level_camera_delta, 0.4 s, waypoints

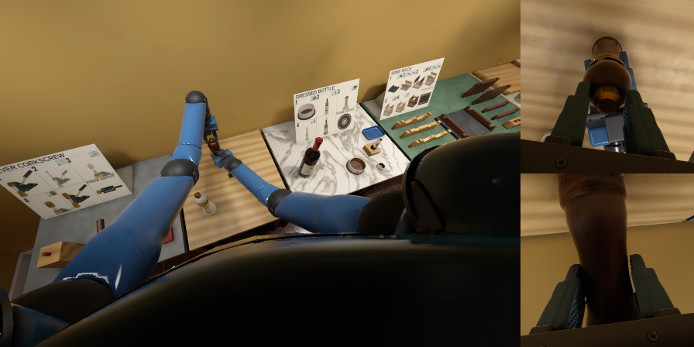R -241 802 549, -56 50 66, -77 -1 -64, 46. L -241 677 551, 0 100 0, 96 0 28, 36. Base. Camera 897, 0 88 47, 100 0 0

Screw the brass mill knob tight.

R501502500500500499491 L500500500500419500500 B500500500
